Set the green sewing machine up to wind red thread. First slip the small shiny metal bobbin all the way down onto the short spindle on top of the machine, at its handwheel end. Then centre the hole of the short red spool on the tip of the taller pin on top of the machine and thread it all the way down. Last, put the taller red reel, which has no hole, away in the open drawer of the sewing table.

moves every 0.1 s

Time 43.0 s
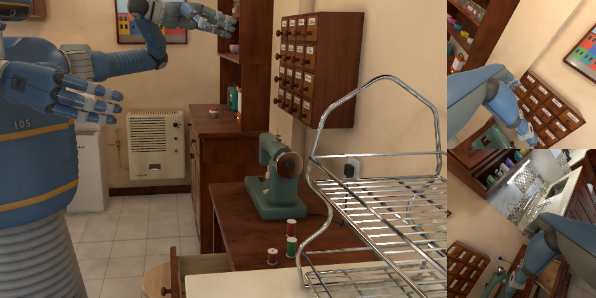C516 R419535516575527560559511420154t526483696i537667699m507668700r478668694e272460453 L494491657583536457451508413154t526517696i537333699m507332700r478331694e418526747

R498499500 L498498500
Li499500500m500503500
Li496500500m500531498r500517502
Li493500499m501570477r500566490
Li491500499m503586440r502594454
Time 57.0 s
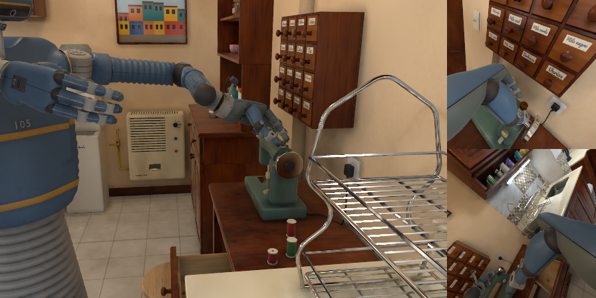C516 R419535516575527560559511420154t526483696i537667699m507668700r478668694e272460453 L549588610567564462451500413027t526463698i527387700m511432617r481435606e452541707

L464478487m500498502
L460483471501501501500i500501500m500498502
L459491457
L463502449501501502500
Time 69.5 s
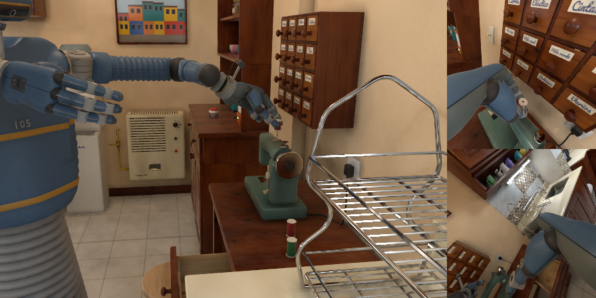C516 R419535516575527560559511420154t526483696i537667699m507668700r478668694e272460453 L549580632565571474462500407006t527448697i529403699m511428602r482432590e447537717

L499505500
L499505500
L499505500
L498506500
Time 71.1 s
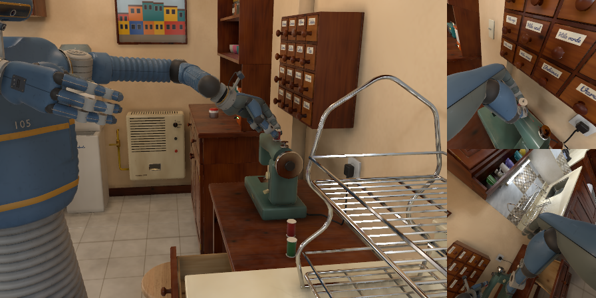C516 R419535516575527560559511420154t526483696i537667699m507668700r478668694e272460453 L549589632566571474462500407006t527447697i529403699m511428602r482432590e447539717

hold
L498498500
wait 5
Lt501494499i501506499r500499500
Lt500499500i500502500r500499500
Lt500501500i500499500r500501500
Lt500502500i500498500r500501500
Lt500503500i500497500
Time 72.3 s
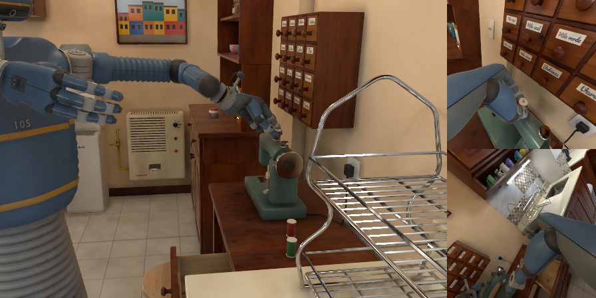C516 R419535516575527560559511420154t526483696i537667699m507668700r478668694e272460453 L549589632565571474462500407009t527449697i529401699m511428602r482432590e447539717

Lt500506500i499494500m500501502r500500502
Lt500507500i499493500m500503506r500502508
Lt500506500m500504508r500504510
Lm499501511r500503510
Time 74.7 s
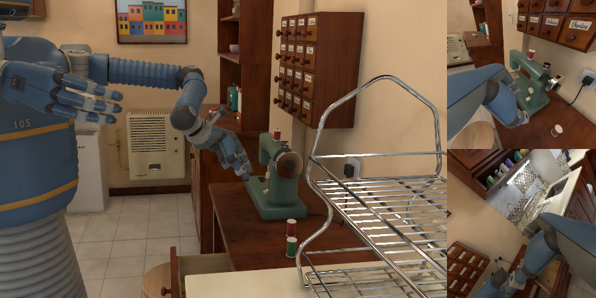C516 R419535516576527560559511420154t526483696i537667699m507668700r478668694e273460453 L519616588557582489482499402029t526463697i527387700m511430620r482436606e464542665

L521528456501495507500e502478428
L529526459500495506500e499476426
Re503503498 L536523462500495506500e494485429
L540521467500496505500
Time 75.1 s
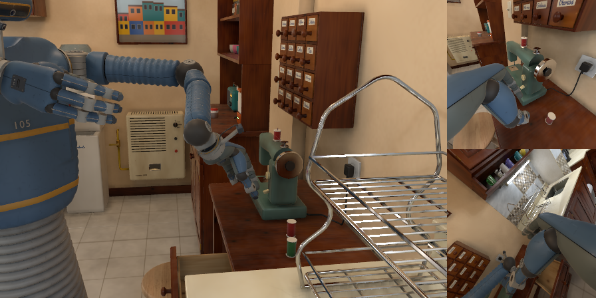C516 R419535516575527560559511420154t526483696i537667699m507668700r478668694e272460454 L527626575551586494489500401029t526463697i527387700m511430620r482436606e465535642

L539516472500496504500
L535513478499498503500
L527511484499499502500
L518508490
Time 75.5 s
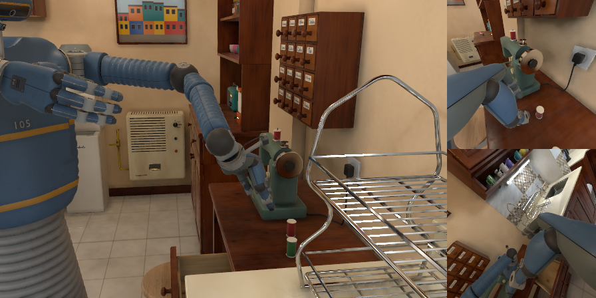C516 R419535516575527560559511420154t526483696i537667699m507668700r478668694e272459454 L538632567547588498494501400029t526463697i527387700m511430620r482436606e461537626

L510504495
hold
hold
L499498501500500499500
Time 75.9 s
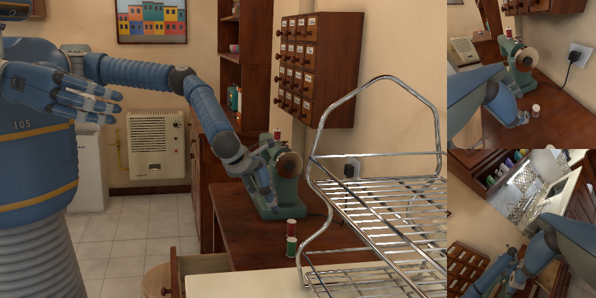C516 R419535516575527560559511420154t526483696i537667699m507668700r478668694e272460454 L541633566547588497493500400029t526463697i527387700m511430620r482436606e461539624

hold
hold
hold
L507507501500499500500
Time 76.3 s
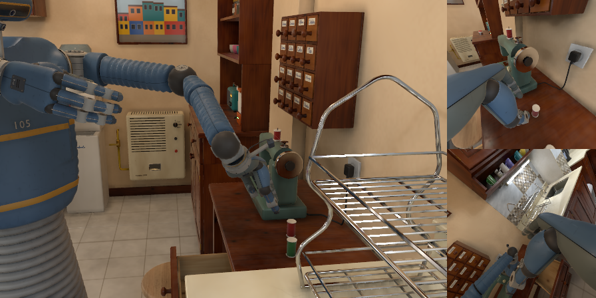C516 R419535516575527560559511420154t526483696i537667699m507668700r478668694e272460454 L541633566547588497494500400029t526463697i527387700m511430620r482436606e461539624

L515516500500498500500t500497500i500504500m500500498r500500499
L525527500500497500500t500499500i500502500m499500500r500500501
L530534499499497499500t500497500i500504500m500500499r500500499
L529535499499497499500t500502501i499500500m500500501r500500501
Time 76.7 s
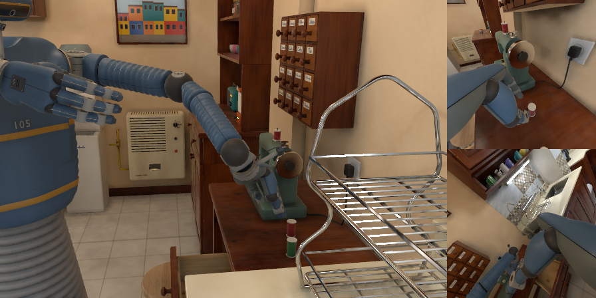C516 R419535516576527560559511420154t526483696i537667699m507668700r478668694e272459454 L548640565546589499497500400026t527461697i528389700m511430619r482436606e457545616

L524532500t500497500i500504499m500500499r500500499
L517525501500499498500t500501500i500499500m500500501r500500501
L510517502
L505509502
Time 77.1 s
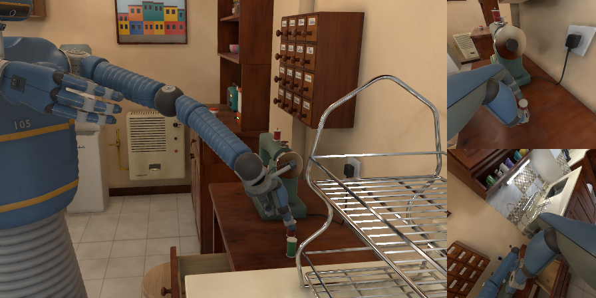C516 R419535516575527560559511420154t526483696i537667699m507668700r478668694e272459454 L555650565545589500499500400025t527461698i528389700m511430619r482436607e450555603

hold
L498500502
hold
hold
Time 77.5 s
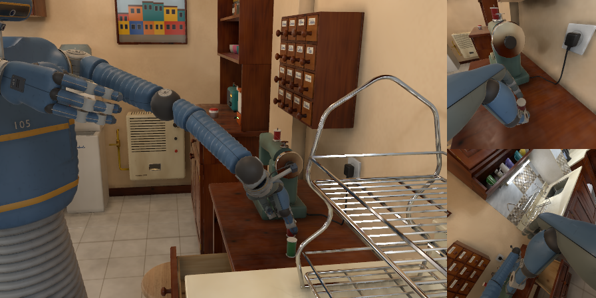C516 R419535516575527560559511420154t526483696i537667699m507668700r478668694e272460454 L556651565547588500499500400026t527462698i528389700m511430619r482436607e448557601

hold
L495496502
L494495502t500497500i500504500
Lt500489500i501511500
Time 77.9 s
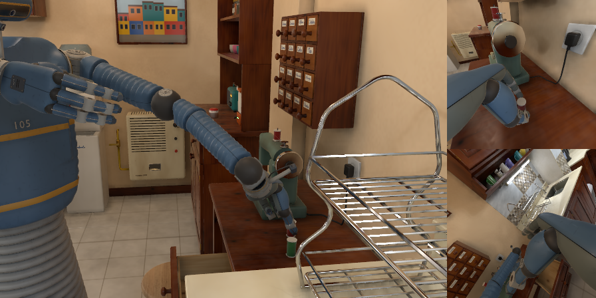C516 R419535516575527560559511420154t526483696i537667699m507668700r478668694e272460454 L556651565547588499498500400026t527461698i528389700m511430619r482436607e449557602

Li501511500
Lt500490500i501512500
Lt500491500i501510500
Lt500503500i500501500
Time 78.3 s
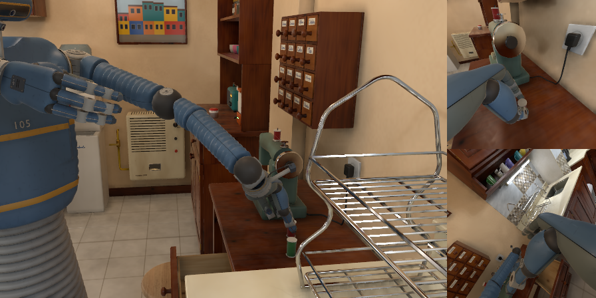C516 R419535516575527560559511420154t526483696i537667699m507668700r478668694e272460454 L556651565547588499499500400010t527451698i529401701m511430619r482436607e449556603

Lt500499499i500503498m500500499r500500498
Lt501494498i501506497m500501495r500500495
Lt501490497i501508497
Lm500501495r500500495
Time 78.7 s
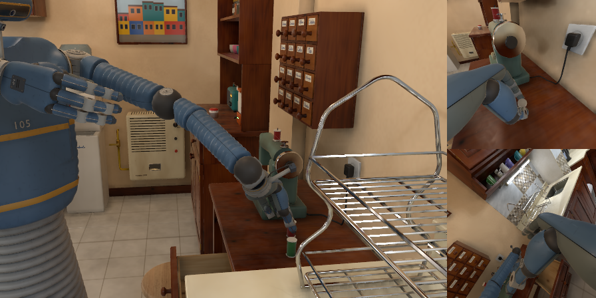C516 R419535516575527560559511420154t526483696i537667699m507668700r478668694e272460454 L556651565547588499499500400009t527451698i529402699m511431616r482436603e449556603

Lt501490498i501508498m500500495r500500495
Lm500500495
Lm500500495r500499495
Li501509498m500500495r500499496
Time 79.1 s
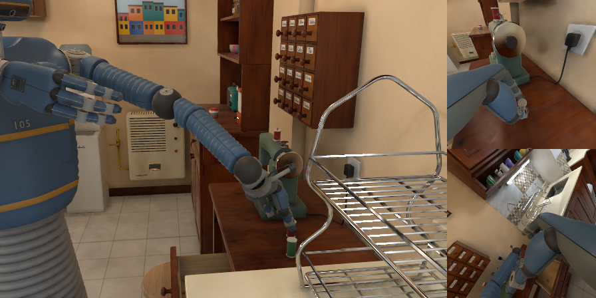C516 R419535516575527560559511420154t526483696i537667699m507668700r478668694e272460454 L556651565547588499499500400008t527450698i529402699m511431610r482435597e449556603

Lm500500495r500499496
Lm500500495r500499496
hold
L496497503m500499497r500498497
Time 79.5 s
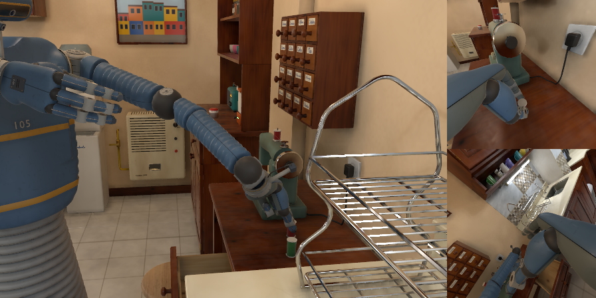C516 R419535516575527560559511420154t526483696i537667699m507668700r478668694e272460454 L556651565547588499499500400008t527451698i529402700m511430604r482434592e449556603

L495497505
Lm500498498r500498499
hold
hold
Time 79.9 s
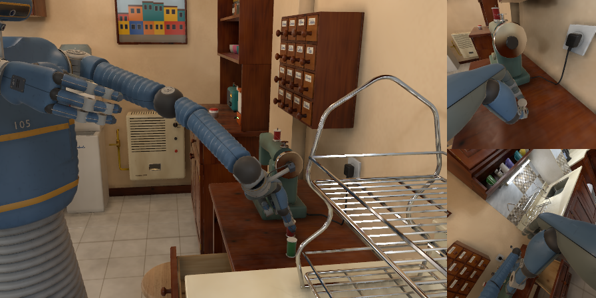C516 R419535516575527560559511420154t526483696i537667699m507668700r478668694e272460454 L555651565547588499498500400009t527451698i529402700m511428602r482432590e450556605

hold
hold
L494491500
L491484498
L484477493
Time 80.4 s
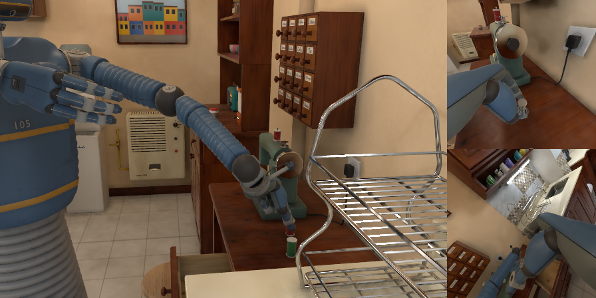C516 R419535516575527560559511420154t526483696i537667699m507668700r478668694e272460454 L554649565547588499498500400010t527451698i529402700m511428602r482431590e451554606

L476475488500501500500
L462481480500503500500
L451487473500504501500
L440495467500505501500
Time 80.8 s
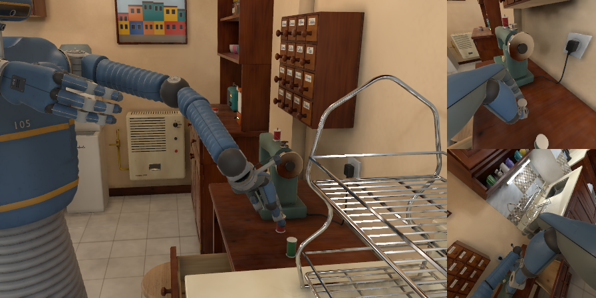C516 R419535516575527560559511420154t526483696i537667699m507668700r478668694e272460453 L543643559548588498495500400010t527450698i529402700m511428602r482431590e455547611

L435498464500505501500
L433500462500506501500e494503487
L432500461500506501500
L432500461500506502500
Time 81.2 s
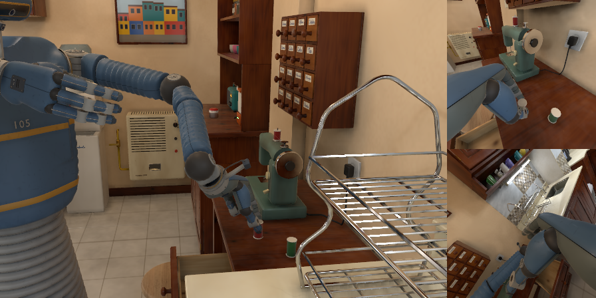C516 R419535516575527560559511420154t526483696i537667699m507668700r478668694e272460453 L523643547548587494489500401010t527450698i529402700m511428602r482431590e455545611

L432502461500505502500
L434506460500505502500
L437511459501505502500
L444521462501505501500
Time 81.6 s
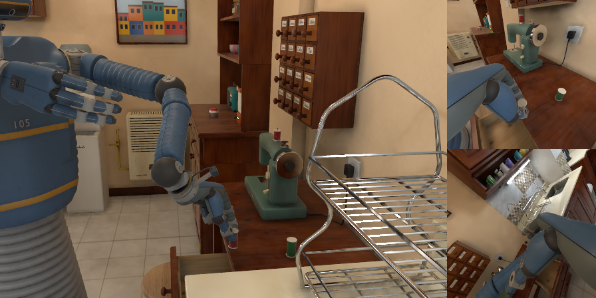C516 R419535516575527560559511420154t526483696i537667699m507668700r478668694e273459453 L503645534547588492483500401010t527450698i529402700m511428602r482431590e452546604

L452532467500505501500
L467547477
L480558486e474544475
L490565495
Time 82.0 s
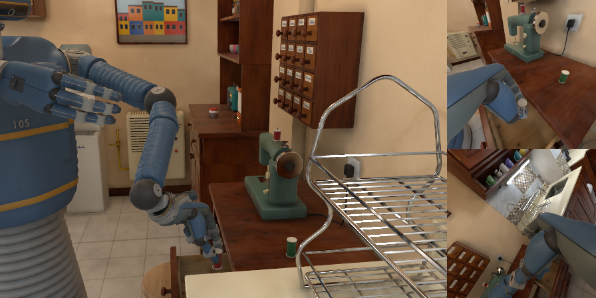C516 R418535516575527560559511420154t526483696i537667699m507668700r478668694e273459453 L493660527546588491480501402010t527451698i529402700m511428602r482431590e444554594

L496566499
L498559502
L499550502
L499537502
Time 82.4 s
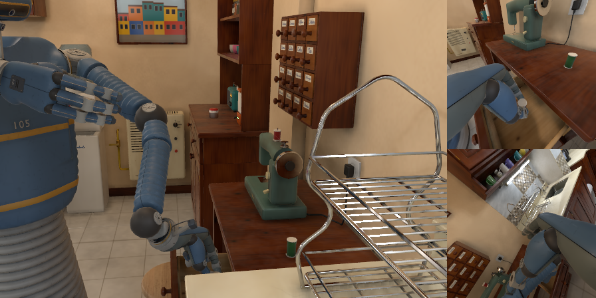C516 R419535516575527560559511420154t526483696i537667699m507668700r478668694e272459454 L493679526546588491480501402010t527450698i529402700m511428602r482431590e437567590

L499526502
L500514502
L500506502
hold
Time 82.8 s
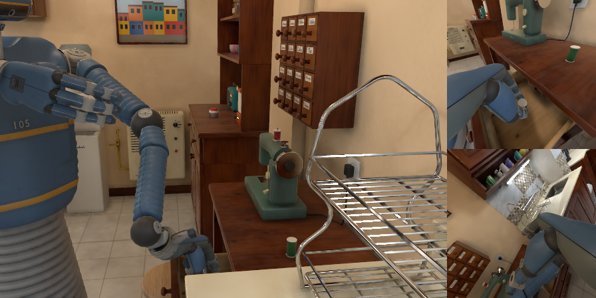C516 R419535516575527560559511420154t526483696i537667699m507668700r478668694e272459454 L493684526546588490480500402010t527450698i529402700m511428602r482431590e434572588

hold
hold
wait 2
L499501501
L499503501
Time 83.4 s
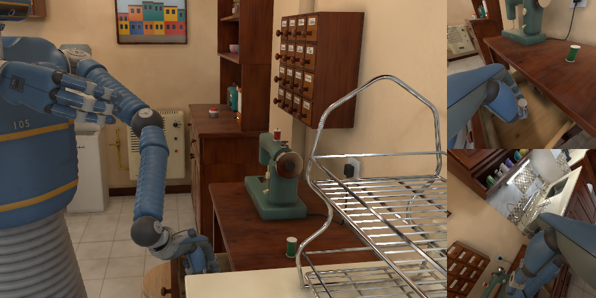C516 R419535516575527560559511420154t526483696i537667699m507668700r478668694e272460454 L493684526546588490480500402010t527450698i529402700m511428602r482431590e434572589

L499505501
L499506502
L500506502
L500506502
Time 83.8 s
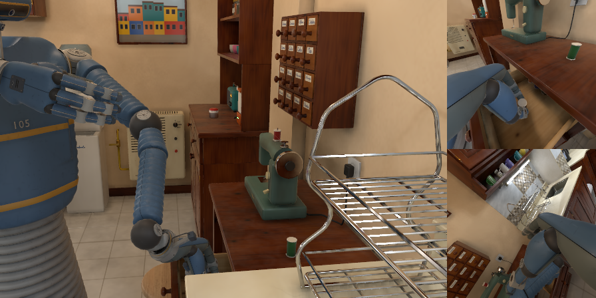C516 R419535516575527560559511420154t526483696i537667699m507668700r478668694e272460454 L492687526546588490480500402010t527450698i529402700m511428602r482431590e432573588

L500505502
L499505502
L499498502
hold
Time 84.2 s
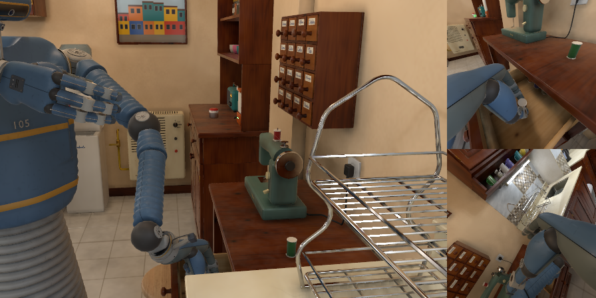C516 R418535516575527560559511420154t526483696i537667699m507668700r478668694e273460454 L493688526546588490480500402009t527450698i529402700m511428602r482431590e432574587

hold
hold
hold
hold
Lt500493498i501508498
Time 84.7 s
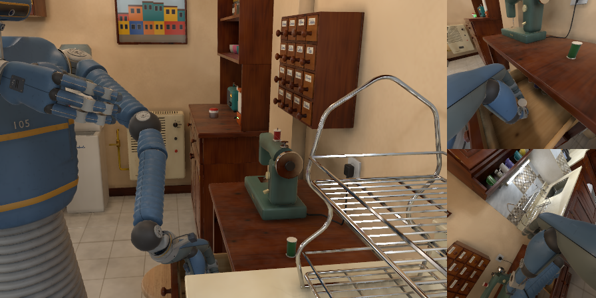C516 R419535516575527560559511420154t526483696i537667699m507668700r478668694e273460454 L493687526546588490480500402010t527451698i529402700m511428602r482431590e432574588

Lt500497499i500503499
Lt500501500i500499500
Lt500502500i500498500
Lt500503500i499497500
Lt500504500i499496500
Lt500506500i499493500m500501507r500502506
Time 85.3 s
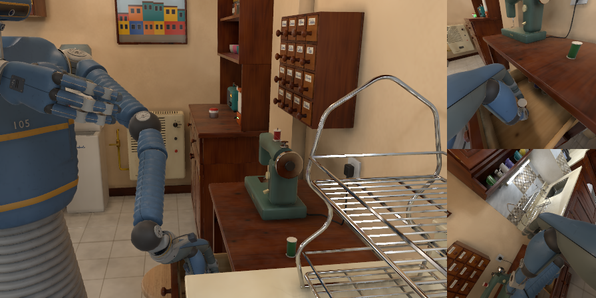C516 R419535516575527560559511420154t526483696i537667699m507668700r478668694e272460454 L493687526546588490480500402016t527455698i528397700m511428602r482432590e432574588

Li499494500m500501506r500504510
Lm499501512r500504511
Li500498500m499501509r500501509
Lm499499507r500500506
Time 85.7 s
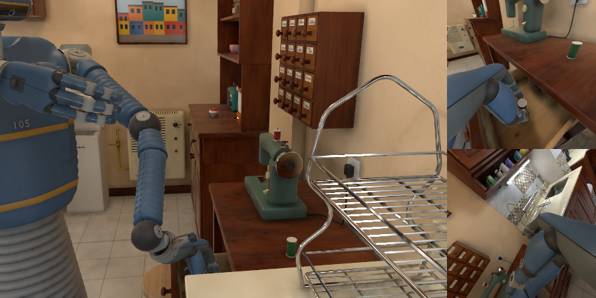C516 R419535516575527560559511420154t526483696i537667699m507668700r478668694e272460454 L493687526546588490480500402022t527459698i528391700m511430614r482435603e432574588

L499493501m500500504r500500504
L499485501m500500504
L499474501m500500503r500500501
L500463502m500500503
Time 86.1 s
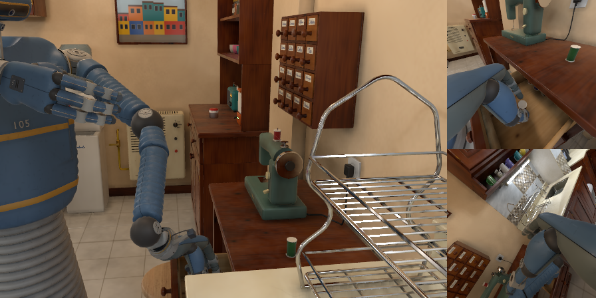C516 R419535516575527560559511420154t526483696i537667699m507668700r478668694e272460453 L493683526547588490479500402022t527459698i528391700m511430618r482436606e434572589

L500452502
L500442502
L500434502
L498430502501500500500t500503500i499497500
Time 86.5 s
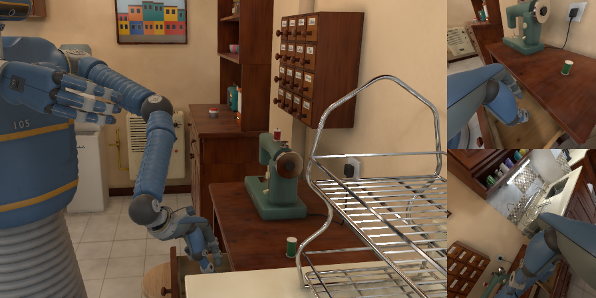C516 R419535516575527560559511420154t526483696i537667699m507668700r478668694e272460453 L493666526547588489479499402022t527459698i528391700m511431619r482436606e442561593

L492430504500500497500t500509501i499491500
L486433506499500493500e513458503
L476440509498500488500t500507500i499494500e507452496
L470448512498499484500e500451489
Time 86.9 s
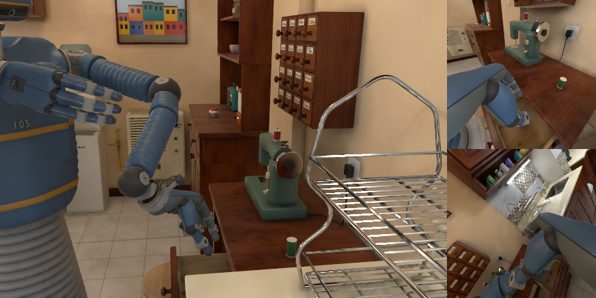C516 R419535516575527560560511420154t526483696i537667699m507668700r478668694e272460453 L488646528553584487478499403035t527468698i527382700m511430620r482436606e448547597

L467457513498499483500e493455481
L470465513499499484500e489461479
L476473510499499488500e488470478
L483480508500498491500e487477481
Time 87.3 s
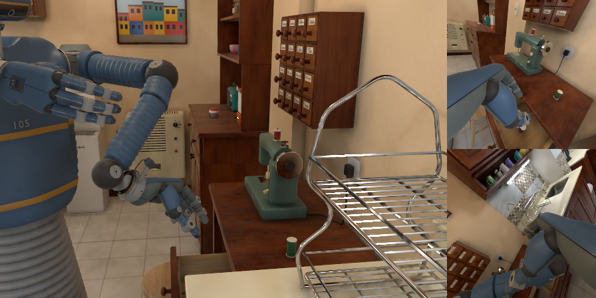C516 R418535516575527560559511420154t526483696i537667699m507668700r478668694e272460453 L480635531567573484477499403036t526469698i527382700m511430620r482436606e447532593

L489487506500498495500e490488485
Le493495490
hold
hold
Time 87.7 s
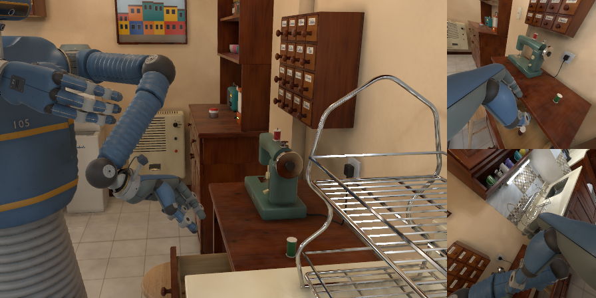C516 R419535516575527560559511420154t526483696i537667699m507668700r478668694e273460453 L478633532569570485479500402036t526469698i527382700m511430620r482436606e445528590

hold
hold
hold
L501499501
L502500501
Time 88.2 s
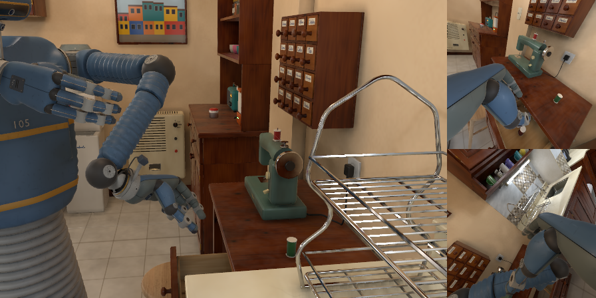C516 R419535516575527560559511420154t526483696i537667699m507668700r478668694e273459453 L478633532569571485479500402036t526469698i527382700m511430620r482436606e445528590

hold
hold
L500499501
hold
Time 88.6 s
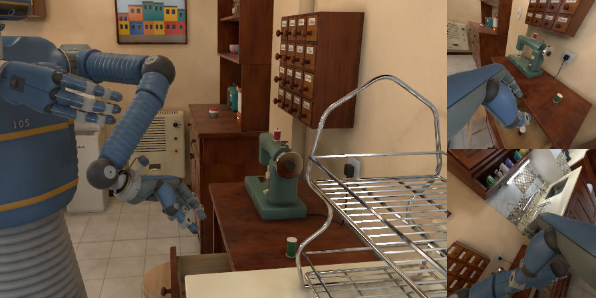C516 R419535516575527560559511420154t526483696i537667699m507668700r478668694e273459453 L479633532569571485479500402036t526469698i527382700m511430620r482436606e445528590

hold
hold
hold
hold
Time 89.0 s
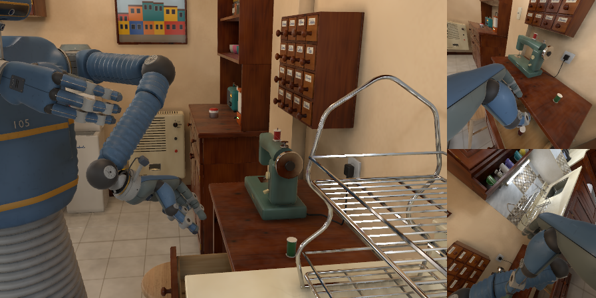C516 R419535516575527560559511420154t526483696i537667699m507668700r478668694e273459453 L479633532569571485479500402036t526469698i527382700m511430620r482436606e444528590

done
